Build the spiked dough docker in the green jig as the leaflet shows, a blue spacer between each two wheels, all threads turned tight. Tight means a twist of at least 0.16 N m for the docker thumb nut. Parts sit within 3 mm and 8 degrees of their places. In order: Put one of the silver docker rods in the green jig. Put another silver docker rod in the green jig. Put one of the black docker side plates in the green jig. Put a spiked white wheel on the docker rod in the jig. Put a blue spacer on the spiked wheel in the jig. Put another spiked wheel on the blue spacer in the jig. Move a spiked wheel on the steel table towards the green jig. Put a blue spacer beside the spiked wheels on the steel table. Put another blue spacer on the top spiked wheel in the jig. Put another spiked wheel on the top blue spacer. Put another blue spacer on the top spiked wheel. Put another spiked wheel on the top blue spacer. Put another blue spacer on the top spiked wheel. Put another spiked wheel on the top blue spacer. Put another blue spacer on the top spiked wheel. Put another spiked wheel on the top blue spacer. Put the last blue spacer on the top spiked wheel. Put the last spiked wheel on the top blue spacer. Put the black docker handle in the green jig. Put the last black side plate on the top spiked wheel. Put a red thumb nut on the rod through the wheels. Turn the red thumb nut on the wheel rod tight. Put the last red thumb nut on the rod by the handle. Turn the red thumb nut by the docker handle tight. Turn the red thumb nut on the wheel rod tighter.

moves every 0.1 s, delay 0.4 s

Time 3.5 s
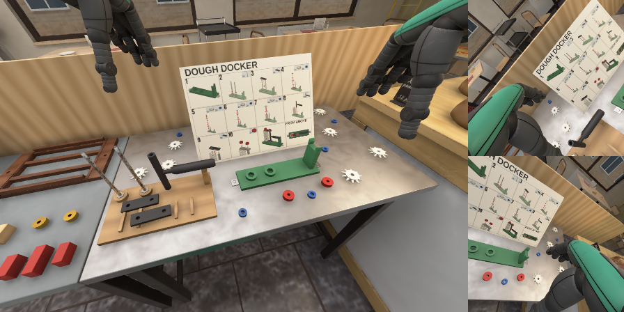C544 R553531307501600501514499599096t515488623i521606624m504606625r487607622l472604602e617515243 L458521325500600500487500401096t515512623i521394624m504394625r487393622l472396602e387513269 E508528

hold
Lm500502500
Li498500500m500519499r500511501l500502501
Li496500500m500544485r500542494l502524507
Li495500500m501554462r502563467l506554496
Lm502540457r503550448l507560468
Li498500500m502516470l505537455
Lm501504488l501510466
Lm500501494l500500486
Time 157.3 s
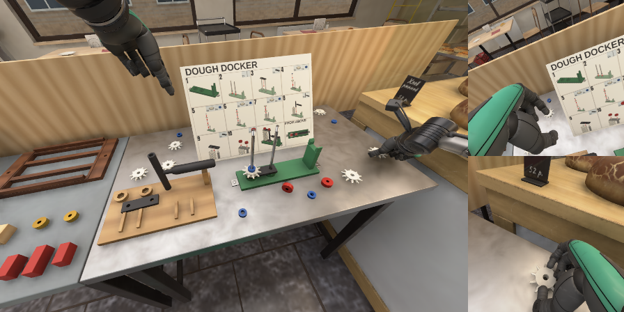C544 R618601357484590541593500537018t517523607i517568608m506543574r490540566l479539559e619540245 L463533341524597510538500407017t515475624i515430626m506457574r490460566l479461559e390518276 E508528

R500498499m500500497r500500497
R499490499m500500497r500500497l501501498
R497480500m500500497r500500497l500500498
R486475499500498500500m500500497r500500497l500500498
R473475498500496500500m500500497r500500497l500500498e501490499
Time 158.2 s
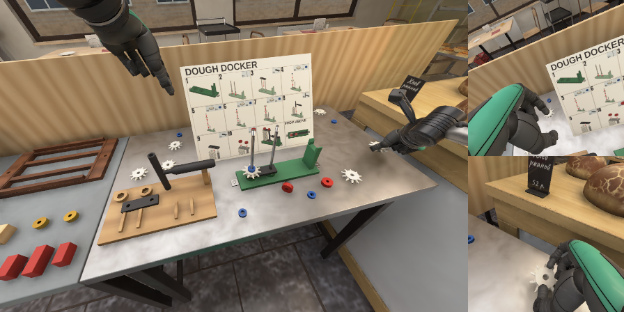C544 R612592356483590540592500540017t517524607i517568608m506544567r490540559l479540554e619538245 L463533341524597510538500407017t515475624i515430626m506457574r490460566l479461559e390518276 E508528

R452474497499494501500m500501498r499501498l500501498e494492511
R453475497500494500500e492492514
R452474497500494500500e491491515
R452475497500494500500e490491515
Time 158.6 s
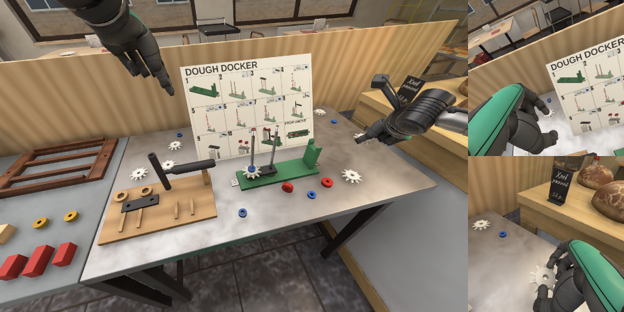C544 R593582355479590539588500547017t517524607i517568608m506544564r490541558l479541552e618534247 L463533342524597510538500407017t515475624i515430626m506457574r490460566l479461559e390518276 E508528

R453475497500494500500e487491518
R452475497499493500500e486489518
R453475497499493500500
R452475497500494500500
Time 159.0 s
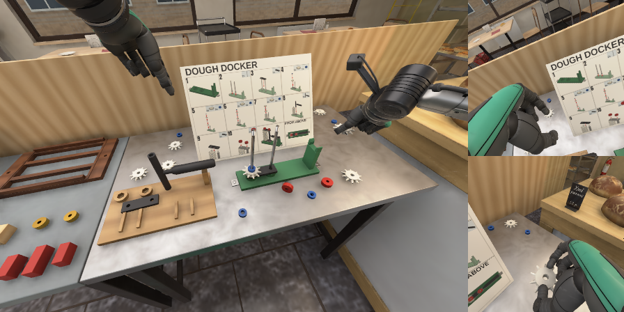C544 R572571354476590537584500554018t517524607i517568608m506545562r490542556l478542551e614531254 L463533341524597510538500407017t515475624i515430626m506457574r490460566l479461559e390518276 E508528

R452476495500494500500
R452477493500493500500e480487518
R452480489500493501500e480487516
R452485483500494501500e480490515
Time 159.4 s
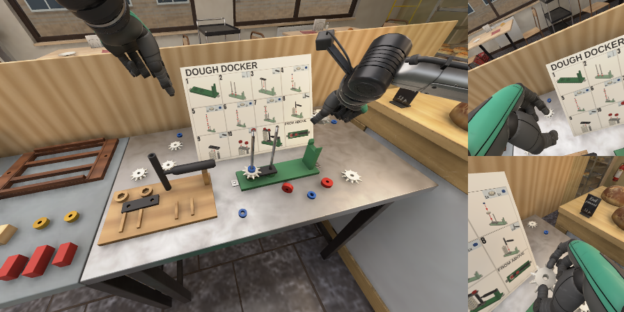C544 R552561352473590534578500562018t517524607i517568608m506545562r490542556l478542551e607527262 L463533342524597510538500407017t515475624i515430626m506457574r490460566l479461559e390518276 E508528

R454490477500494500500e483492512
R456495473500494500500e482494512
R458497472500495500500e483495511
R463500473499495500500e484497510
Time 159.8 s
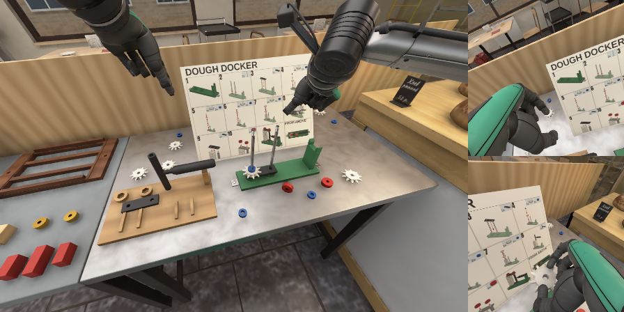C544 R531552348470590532572500569018t517524607i517568608m506545562r490542556l478542551e599522269 L463533342524597510538500407017t515475624i515430626m506457574r490460566l479461559e390518276 E508528

R473505480500496500500e488498507
R484510487
R493508494500499500500
hold
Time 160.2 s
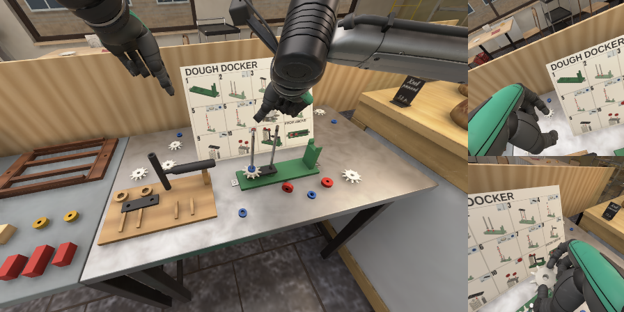C544 R514551336468590529567500574018t517524607i517568608m506545562r490542556l478542551e591519274 L463533342524597510538500407017t515475624i515430626m506457574r490460566l479461559e391518276 E508528

hold
hold
hold
R501501500
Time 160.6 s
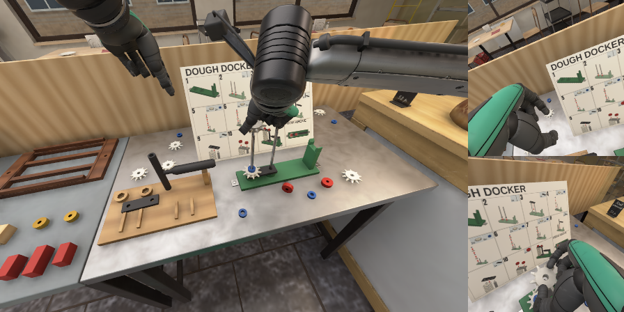C544 R509554333467590529565499576018t517524607i517568608m506545562r490542556l478542551e589520275 L463533342524597510538500407017t515475624i515430626m506457574r490460566l479461559e390518276 E508528

R501503500
R500504499
R500505499
R500505500
R500504500
hold
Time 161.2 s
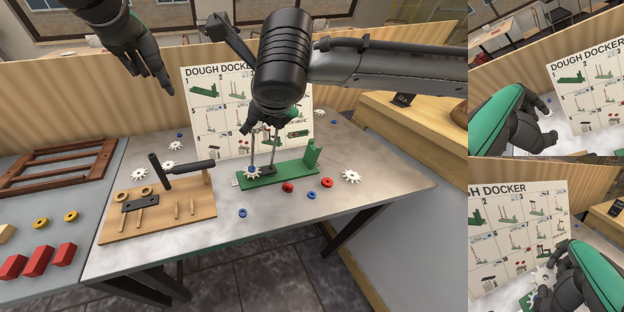C544 R509555333467590529565500576018t517524607i517568608m506545562r490542556l478542551e590520275 L463533342524597510538500407017t515475624i515430626m506457574r490460566l479461559e390518276 E508528

hold
hold
R500513500
R500528500
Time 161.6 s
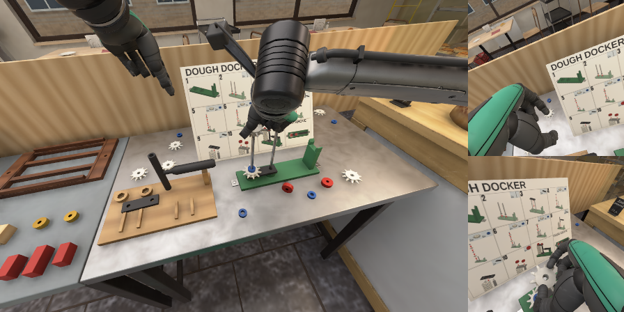C544 R509557333467590529565500576018t517524607i517568608m506545562r490542556l478542551e590521275 L463533342524597510538500407017t515475624i515430626m506457574r490460566l479461559e390518276 E508528

R500540500500499500500e503517501
R500545499e502518501
R500546499e501519501
R500543499500499500500e500519501
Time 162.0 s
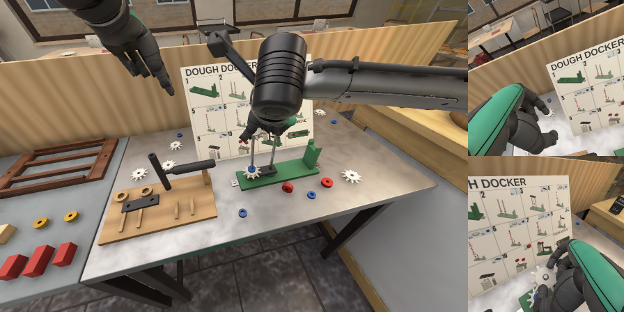C544 R509563333467590529565500576018t517524607i517568608m506545562r490542556l478542551e590524276 L463533342524597510538500407017t515475624i515430626m506457574r490460566l479461559e390518276 E508528

R500533499e500515501
R500523499e499511501
R500511500
hold
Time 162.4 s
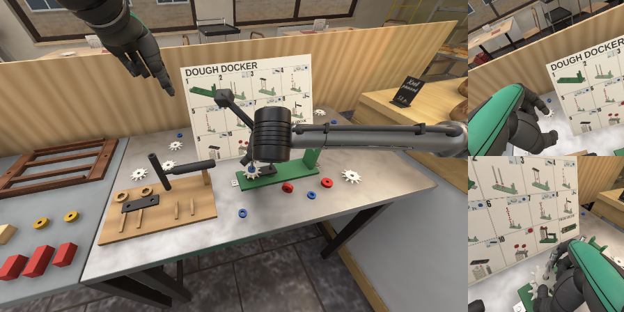C543 R509582333467590528564500577018t517524607i517568608m506545562r490542556l478542551e590532276 L463533342524597510538500407017t515475624i515430626m506457574r490460566l479461559e390518276 E508528

hold
hold
Rt500504499i501494498r500501500
Rt500501499i500498499
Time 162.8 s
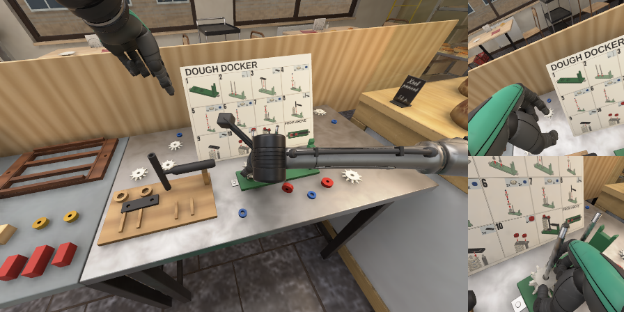C544 R509588333467590528564500577018t517524607i517568608m506545562r490542556l478542551e590535276 L463533342524597510538500407017t515475624i515430626m506457574r490460566l479461559e390518276 E508528

Rt500499500i500501500r500499500
Rt500498500i500502500r500499500
Rt500497500i500503500
Rt499495500i499507500m500499504r500499502l500499503
Rt499494500i499508500m500498507r500499506
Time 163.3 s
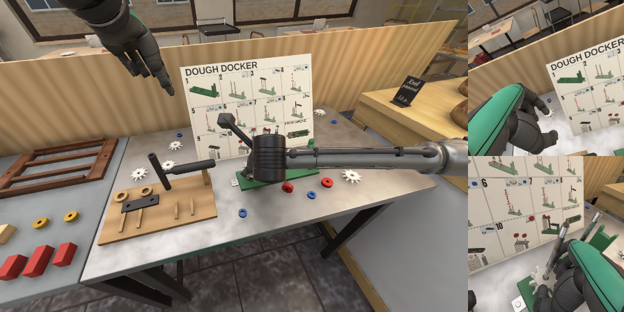C544 R509588333467590528564500577018t517524607i517568608m506545562r490542556l478542551e590535276 L463533342524597510538500407017t515475624i515430626m506457574r490460566l479461559e390518276 E508528

Rm500498507r500499505l501498506
Rm500500506l500499504
Rm500501505r500501504l500500503
R500498499l500500502
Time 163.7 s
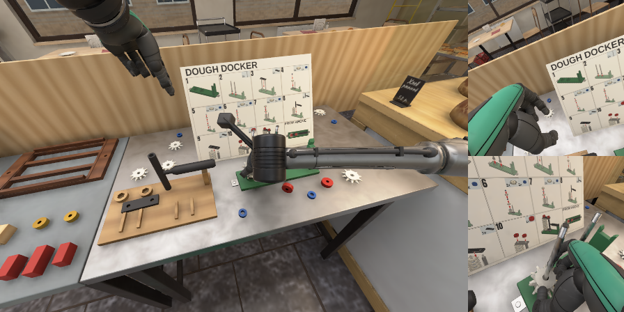C544 R509588333467590528564500577025t516519607i516574608m506544565r490541557l478541552e590535276 L463533342524597510538500407017t515475624i515430626m506457574r490460566l479461559e390518276 E508528

R501491497
R502485492r500500502l501500501
R504485481l501500501
R506487471r500499501e511492493
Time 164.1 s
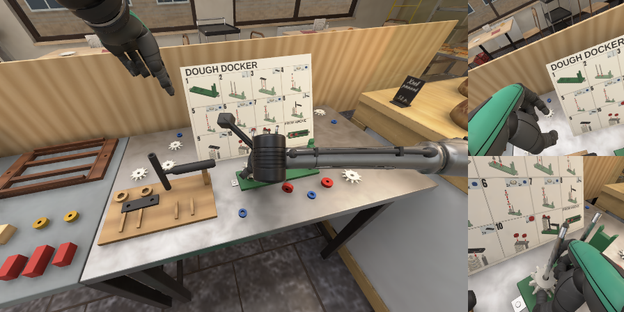C544 R509588333467590528564500577030t516516607i516578608m506543573r490541563l478540557e590535276 L463533342524597510538500407017t515475624i515430626m506457574r490460566l479461559e390518276 E508528

R504484466499500499500e509489494
R501479465497499497500e504487497
R497472465495499495500e495484502
R494468465494499494500e490481505
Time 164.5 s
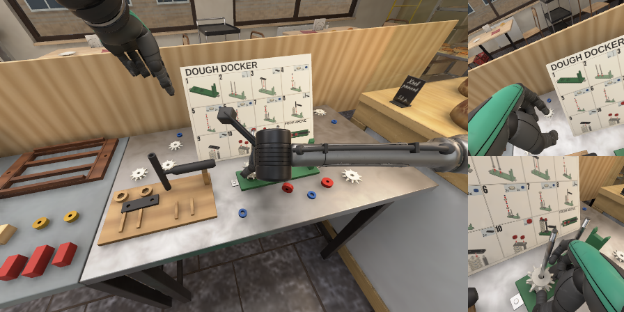C544 R510582327466590528564500577030t516516607i516578608m506543574r490541566l479540559e593532274 L463533342524597510538500407017t515475624i515430626m506457574r490460566l479461559e390518276 E508528

R492466466494498493500e486470504
R493467468495498493500e485459500
R494472472495498494500e486457496
R496479477496499495500e489464494 Le500502500
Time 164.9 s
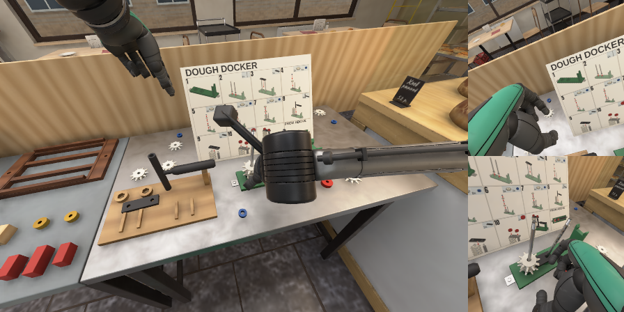C544 R511572313470592524563500578030t516516607i516578608m506543574r490540566l479540559e592526274 L463533341524597510538500407017t515475624i515430626m506457574r490460566l479461559e390518276 E508528

R498488487e492480496
R499495496e498492498
hold
R500500500499500500500
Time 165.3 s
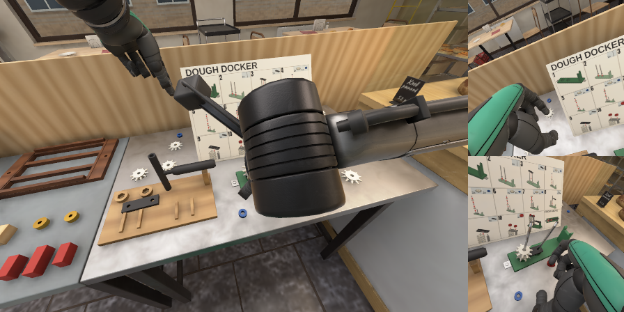C544 R508560300478596518561500579030t516516607i516578608m506543574r490540566l479540559e587510273 L463533342524597510538500407017t515475624i515430626m506457574r490460566l479461559e391518276 E508528

hold
hold
hold
B500500501
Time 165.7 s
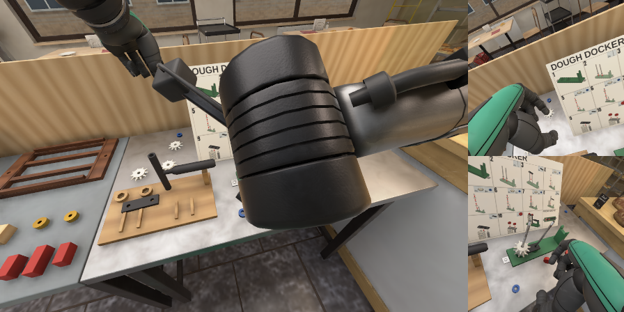C544 R508558298479596516561500579030t516516607i516578608m506543574r490540566l479540559e587507273 L463533341524597510538500407017t515475624i515430626m506457574r490460566l479461559e390518276 E508528

B502498509
B504495521
B507493534
B509491546
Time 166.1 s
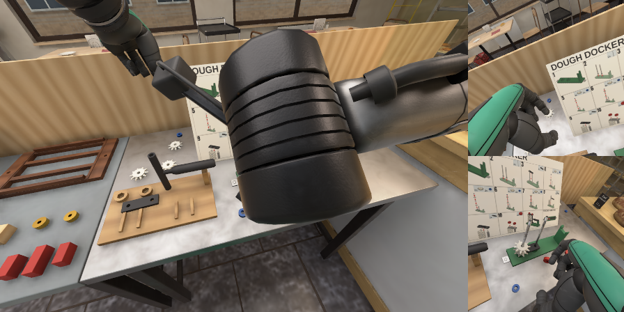C544 R508558298479597516561500579030t516516607i516578608m506543574r490540566l479540559e587508273 L463533341524597510538500407017t515475624i515430626m506457574r490460566l479461559e390518276 E508528

B512488557
B514486565
B515486572
B516485576
